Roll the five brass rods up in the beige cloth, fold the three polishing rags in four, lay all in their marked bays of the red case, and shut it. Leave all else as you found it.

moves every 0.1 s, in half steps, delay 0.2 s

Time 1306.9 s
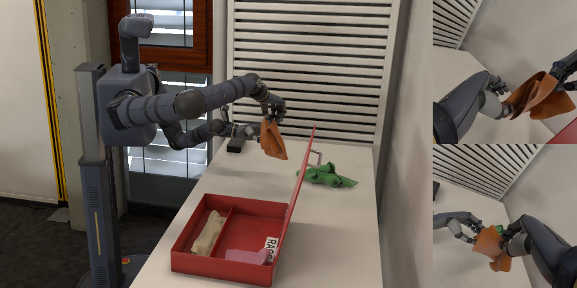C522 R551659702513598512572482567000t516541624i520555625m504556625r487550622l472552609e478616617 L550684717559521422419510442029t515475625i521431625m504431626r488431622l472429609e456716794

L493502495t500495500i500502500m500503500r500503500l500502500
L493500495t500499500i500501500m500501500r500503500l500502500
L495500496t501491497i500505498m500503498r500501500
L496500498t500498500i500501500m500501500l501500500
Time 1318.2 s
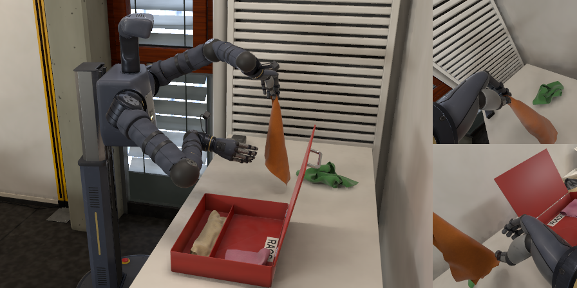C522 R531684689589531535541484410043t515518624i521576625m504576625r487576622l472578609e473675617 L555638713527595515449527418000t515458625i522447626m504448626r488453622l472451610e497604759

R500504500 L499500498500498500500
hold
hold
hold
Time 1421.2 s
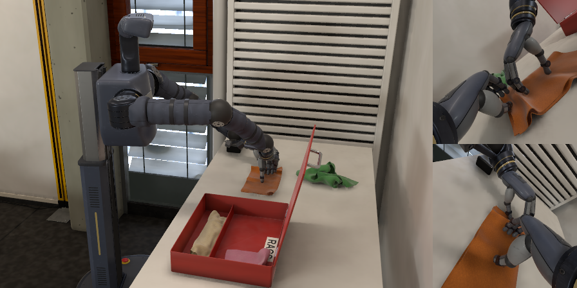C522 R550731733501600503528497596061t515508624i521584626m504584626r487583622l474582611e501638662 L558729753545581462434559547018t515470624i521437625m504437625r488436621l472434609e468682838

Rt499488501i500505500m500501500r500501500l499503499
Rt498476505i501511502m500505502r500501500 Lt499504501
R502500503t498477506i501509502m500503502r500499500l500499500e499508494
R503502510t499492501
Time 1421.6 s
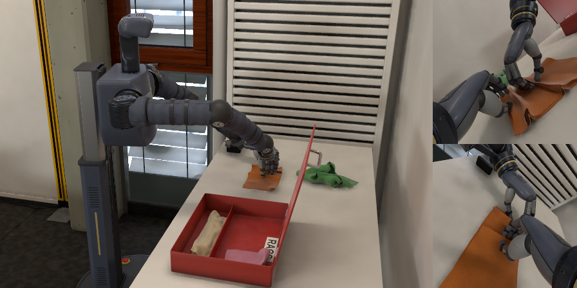C522 R550732733501600503528496596015t517541619i520567624m504574624r487578622l472580609e501638662 L558729753545581462434559547018t515470624i521437625m504437625r488436621l472434609e468682838

R503504510t500497501
Rt500498500
hold
Rt500501500
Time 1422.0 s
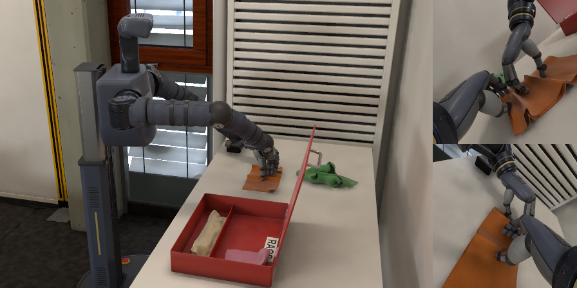C522 R551731734501600504528496596045t515516625i521576626m504577626r487577622l472579609e501639662 L558729753545581462434559547018t515470625i521437625m504437625r488436621l472434609e468682838

Rt500501500
L501500502
Rt500502500 L501496502
L503492505
L505488509t500503501
L504490511t501500500
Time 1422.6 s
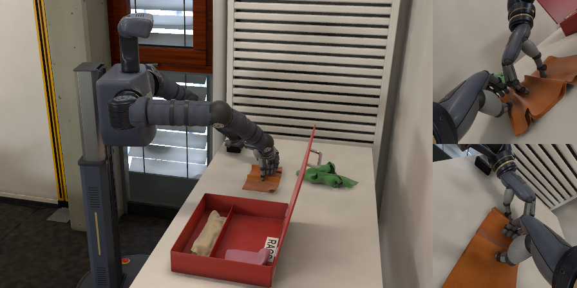C522 R551731735501600503528496596046t515516625i521576626m504577626r487577622l472579609e501639662 L558729753545581462434559547019t514471625i521437625m504437625r488436621l472434609e468682838

Rt499503500 L502494512t501497499
L504494516t501496499
L506494519
L506498519
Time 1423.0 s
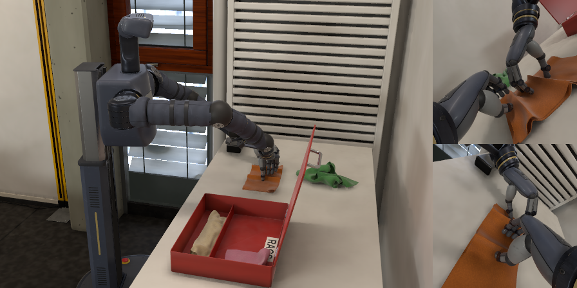C522 R551731734501600503528497596046t515516625i521576626m504577626r487577622l472579609e501639662 L559727755545581462434559547021t515473625i521437625m504437625r488436621l472434609e468680840

L506500515
Rt500503499 L505500509
L502500503
hold
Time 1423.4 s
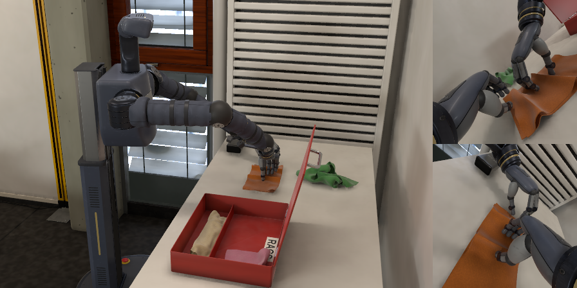C522 R551731735501600503528497596045t515517625i521576626m504577626r487577622l472579609e501639662 L560726759545581462434559547018t515470625i521437625m504437625r488436621l472434609e467679841

Rt500501500
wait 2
R499502498506500499500t500500501
R499500498511500499500
R498500497512500498500e496528465
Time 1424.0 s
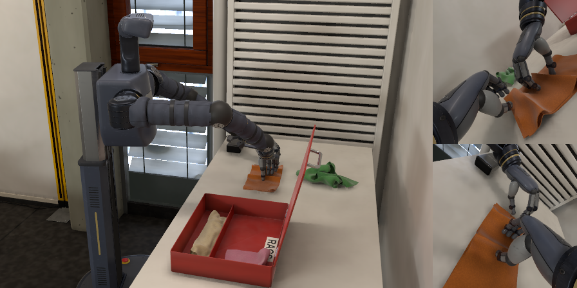C522 R551732735501600503528496596043t515519624i521576626m504577626r487577622l472579609e501639662 L560726759545581462434559547018t515470625i521437625m504437625r488436621l472434609e467679841

R498502497510500497500t501500500
R499502498t501499500
R500504500502498499500
hold
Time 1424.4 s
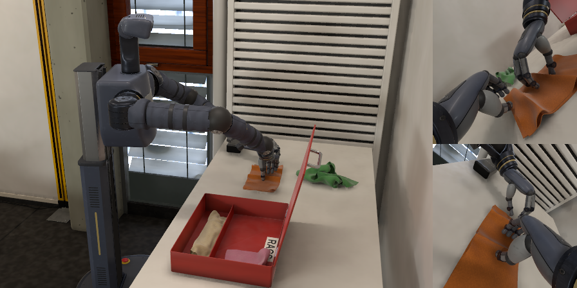C522 R551731734503599511528489595043t515519625i521576626m504577626r487577622l472579609e500643656 L560726759545581462434559547018t515470625i521437625m504437625r488436621l472434609e467679841

Rt500499500
Rt500504500i500495500m500495500r500495500l500496500
R499504503503500501500t500505500m500494500
R500504504i500495500r500495500l500496500
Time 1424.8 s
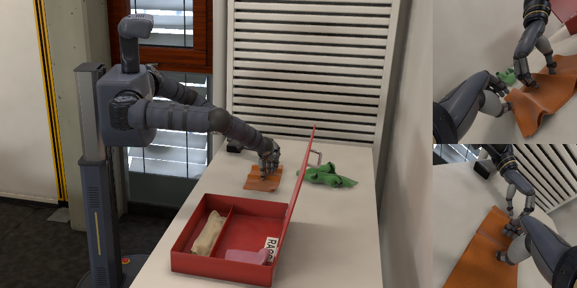C522 R551731734504599511527488595043t515518624i521576626m504577626r487577622l472579609e500643656 L560726759545581462434559547018t515470625i521437625m504437625r488436621l472434609e467679841

R502504508t500504500i500495500m500495500r500495500l500495500
R501504511502500499500i500498499m500498499r500493500l500492500
R501504511503500498500t501516496i499491498m500495498r500493500l500492500
R501504511t500503499i500498499m500498499r500497500l500497500
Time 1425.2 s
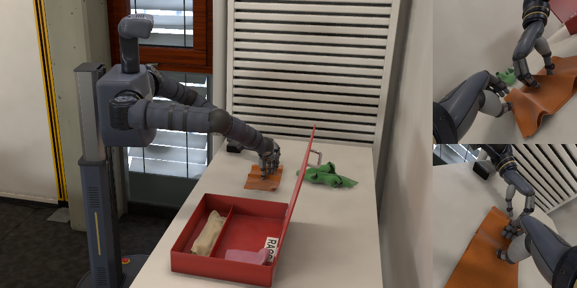C522 R551731736503599512528487595032t515523624i521569626m504570626r487570622l472573609e500644656 L560726759545581462434559547018t515470625i521437625m504437625r488436621l472434609e467679841

R502502512504500500500t501514496i500492498m500496499r500497500l500497500
R502500512t499494502i500504501m500501501r500504500l500504500
R502500508t499494502
R501498506
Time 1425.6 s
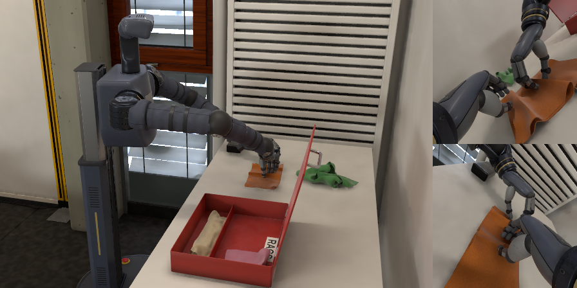C522 R552731738504599515528485595017t516533622i521563624m504566624r487565622l472567609e500646657 L560726759545581462434559547018t515470625i521437625m504437625r488436621l472434609e467679841

Rt500493502
Rt500495501
Rt500495501
hold
hold
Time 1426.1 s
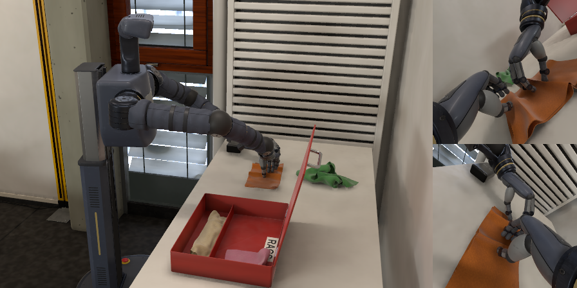C522 R552731739504599515528485595027t515526624i521568625m504568625r487569622l472571609e500646658 L560726759545581462434559547018t515470625i521437625m504437625r488436621l472434609e467679841

R500504500t500491500i500504500m500505500r500504500l500504500 L500496507
R501504502t500490500 L499490514
R501504502t500490500 L498488517
R501504502498500501500t500492500 L498490517
R501504502 L498490517
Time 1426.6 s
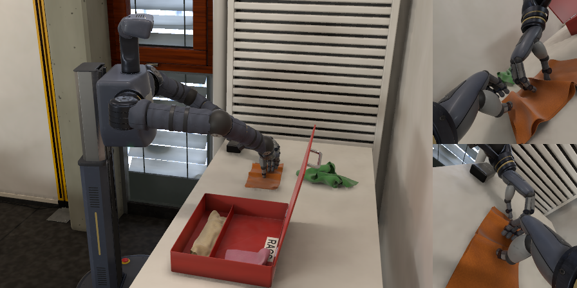C522 R552731740504599515528485595036t515521624i521572625m504572625r487573622l472574609e500646659 L560725761545581462434559547018t515470625i521437625m504437625r488436621l472434609e467678842

R501504502 L500490516
Rt500497500 L499494510
Rt500499501
hold
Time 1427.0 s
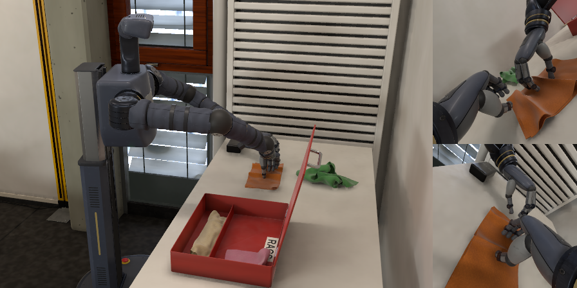C522 R552731740504599514528486595040t515517624i521572625m504573625r487573622l472575609e501646660 L560723765545581462434559547018t515470625i521437625m504437625r488436621l472434609e465675845

Rt500500501
Rt500501500
R498506501497500499500t500501500
R498506501496500500500t500501500
R499506503494500501500t500501500
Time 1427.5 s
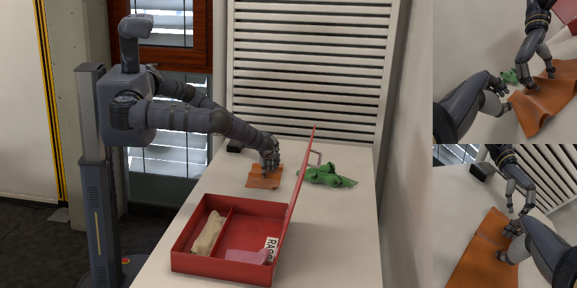C522 R552731740504599513528486595039t515519625i521572625m504573625r487573622l472575609e501646660 L560723765545581462434559547018t515470625i521437625m504437625r488436621l472434609e465675845

R501506502492500502500t500502500
R501506502490500503500e499496514
R501506502492500502500t500502500
R499506503494500501500
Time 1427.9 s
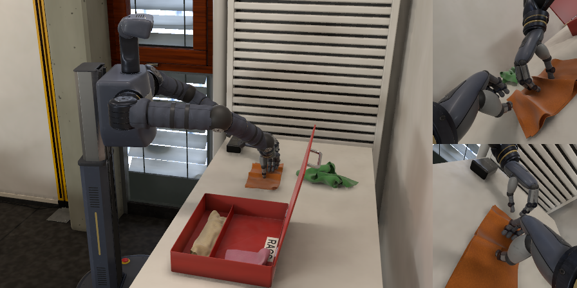C522 R552731740503600508528492596038t515520624i521572625m504573625r487573622l472575609e501644663 L560723765545581462434559547018t515470625i521437625m504437625r488436621l472434609e465675845

R498506501495500503500t500504500i500499500m500499500r500495500l500495500
Rt501509499i500496500m500498500
R500504500t501514497i500493499m500496499r500495500
Rt501509498i500495499r500497500l501497500
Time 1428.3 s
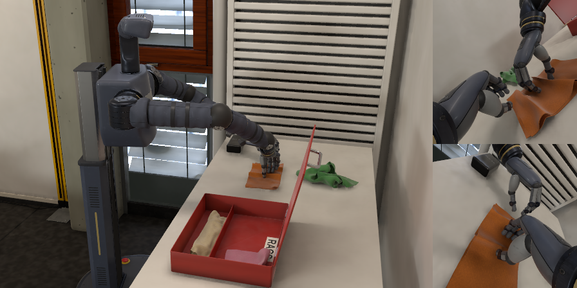C522 R552731740501600503528497596035t515522624i521572625m504572625r487571622l472573609e501643666 L560723765545581462434559547018t515470625i521437625m504437625r488436621l472434609e465675845

Rt500503500m500497500r500497500l501497500
Rt500498501r500497500l500497500
Rt500497501i500501500l500497500 L500500500
Rt500503502i500501501r500498500
Rt501510501
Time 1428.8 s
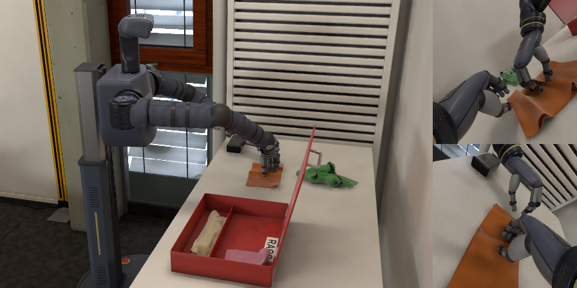C522 R552732741501600503528497596021t516531623i521566624m504568625r487565622l472567609e501643667 L560723765545581462434559547018t515470625i521437625m504437625r488436621l472434609e465675845

hold
hold
hold
hold
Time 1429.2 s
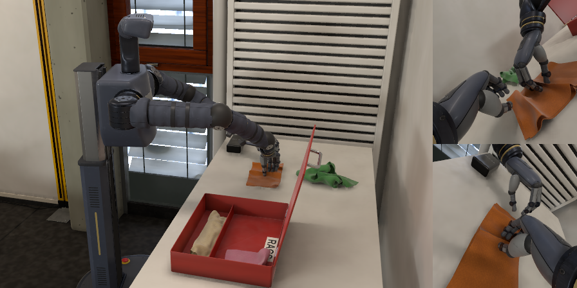C522 R552732740501600503528497596013t516539624i521567625m504568625r487564622l472566609e501643667 L560723765545581462434559547018t515470625i521437625m504437625r488436621l472434609e465675845

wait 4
R499502498505498497500
R499502498510498497500
R499502498512498498500
R499502498512498498500
